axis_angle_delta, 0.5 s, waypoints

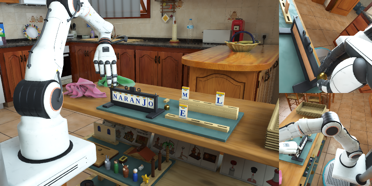R 544 122 130, 2 -1 -100, -75 -66 -1, 16, tips 21 46 176, 34 82 178, 9 84 178, -14 61 80, -31 59 72. Camera -350 -650 425, 79 54 -29, 56 -83 -1

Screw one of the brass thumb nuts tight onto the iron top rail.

position: 0.0 0.0 0.0; rotation: 0.03 0.01 -1.00 59.3; gripper: 0.1; thumb: 0.2 1.2 -0.3; index: -0.1 -0.6 -0.2; middle: 0.0 -0.4 -0.2; ring: 0.0 0.0 0.0; little: 0.1 0.0 0.1
